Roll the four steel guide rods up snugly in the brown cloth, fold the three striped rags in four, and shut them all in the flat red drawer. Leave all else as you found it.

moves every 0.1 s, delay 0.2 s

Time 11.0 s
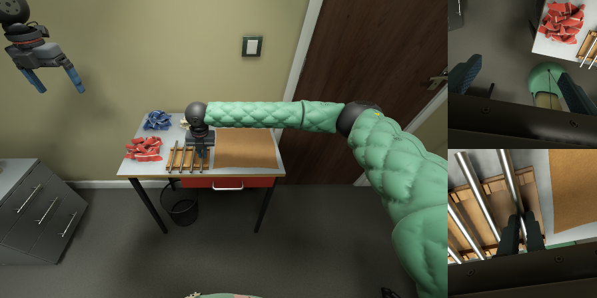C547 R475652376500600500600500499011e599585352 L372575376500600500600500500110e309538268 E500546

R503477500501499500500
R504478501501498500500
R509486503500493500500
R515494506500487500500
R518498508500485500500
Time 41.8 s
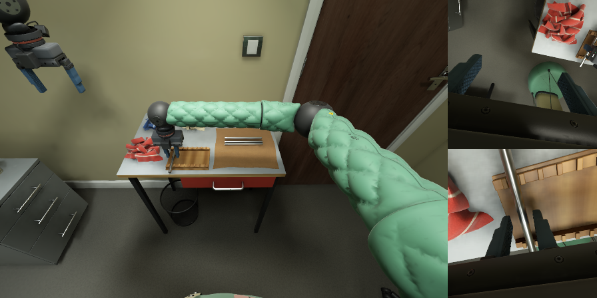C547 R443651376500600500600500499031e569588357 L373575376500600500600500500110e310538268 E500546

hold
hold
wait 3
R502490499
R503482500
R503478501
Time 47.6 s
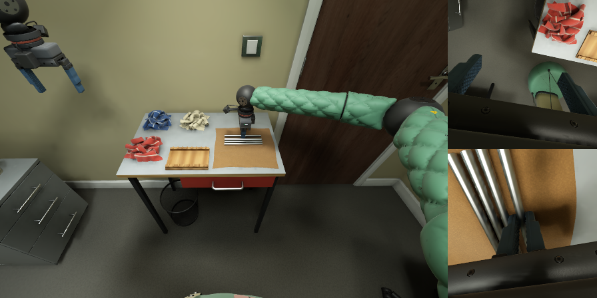C547 R521655412500600500500500600011e625577342 L372575376500600500600500500110e309538268 E500546

R501498497
R500498497
hold
R501498497
hold
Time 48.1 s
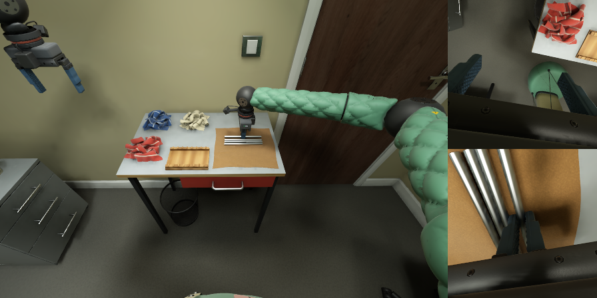C547 R521655410500600500500500600011e625577342 L372575376500600500600500500110e309538268 E500546

R501498498
R501497498
R501494498
R501490500
R500488500
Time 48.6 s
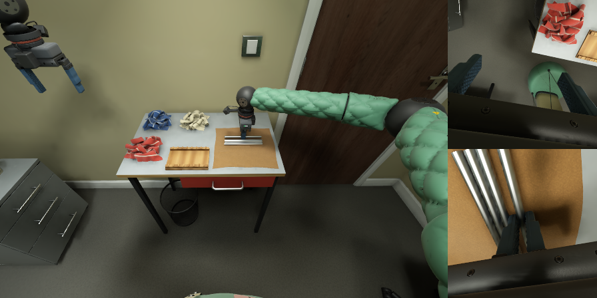C547 R521655410500600500500500600011e626577341 L372575376500600500600500500110e309538268 E500546

R500489500
R501492500
hold
hold
hold
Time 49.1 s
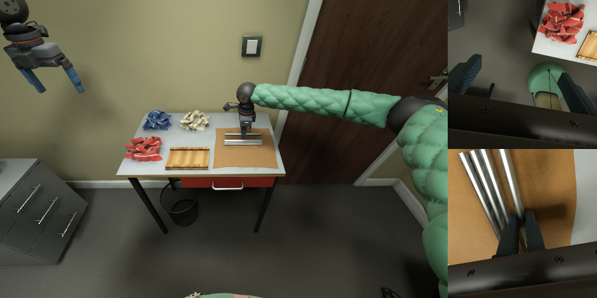C547 R521651410500600500500500600011e626575341 L372575376500600500600500500110e309538268 E500546

R500498489500499500500e498500501
R500498479e503500498
R501498474e505501497
R501499476e504503497
R501499485
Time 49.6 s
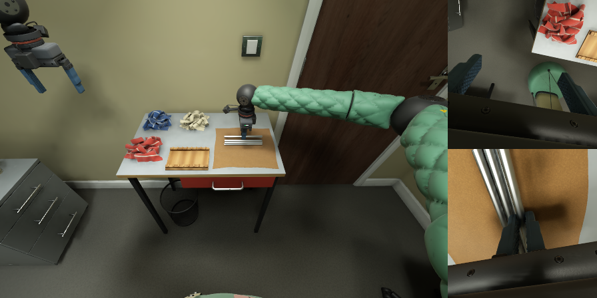C547 R521651403500600500499500600011e629574340 L372575376500600500600500500110e309538268 E500546

hold
hold
hold
hold
hold
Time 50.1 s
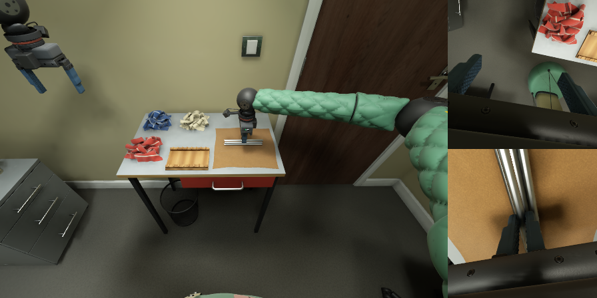C547 R521652400500600500499500600011e630575339 L372576376500600500600500500110e309538268 E500546

R501499499
R501501499
hold
R500501499
hold
R501501499
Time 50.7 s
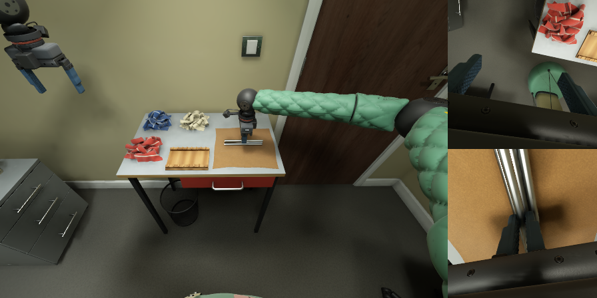C547 R521652400500600500499500600011e630575339 L372575376500600500600500500110e309538268 E500546

hold
R501500499
hold
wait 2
R501498499500500501507
hold
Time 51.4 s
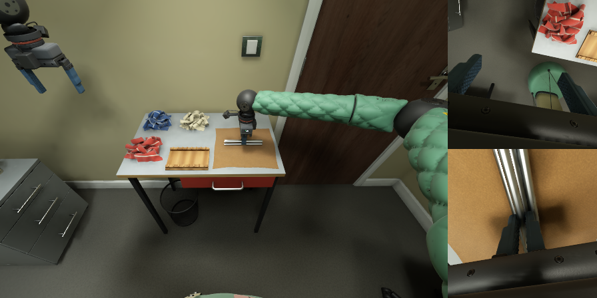C547 R521653400500600500499500600011e630576339 L372575376500600500600500500110e309538268 E500546

R501499499500500500510
R501499499500500500507
hold
hold
R501494499500500500503
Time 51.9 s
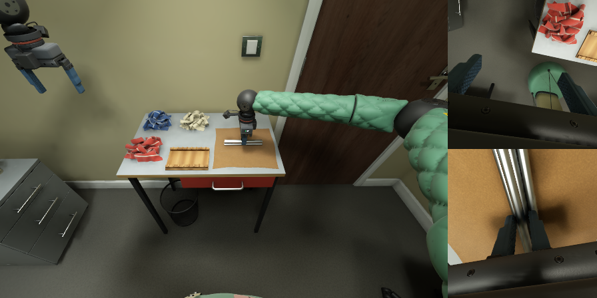C547 R521653400500600500499500600018e630576339 L372575376500600500600500500110e309538268 E500546

R503487499
R504482500500500500504
R504481500
R504484500
hold
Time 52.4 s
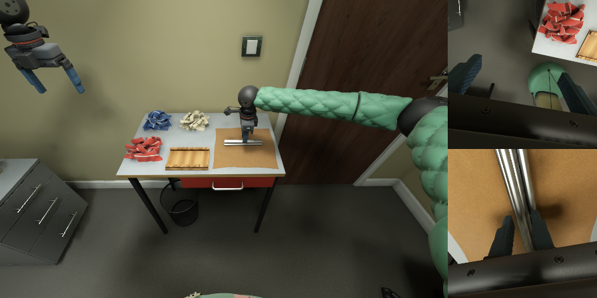C547 R522647400500600500499500600025e631573339 L372575376500600500600500500110e309538268 E500546

R501497500
hold
hold
R503498501 L518507504500506500494
R506497503 L536515510500512500487
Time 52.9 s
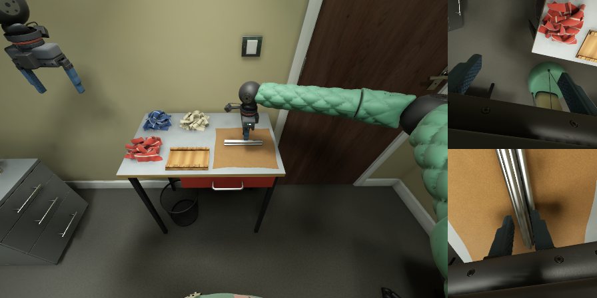C547 R522645401500600500499500600025e632573338 L372575376500600500600500500110e309538268 E500546

R507497505 L545519514500515500500
R507498505 L544519514500515500494
R506497504 L543519513501515500500e517495537
R506496504501500500500 L542518512501515500494e518494536
R506496504e496498503 L542518512501515500500
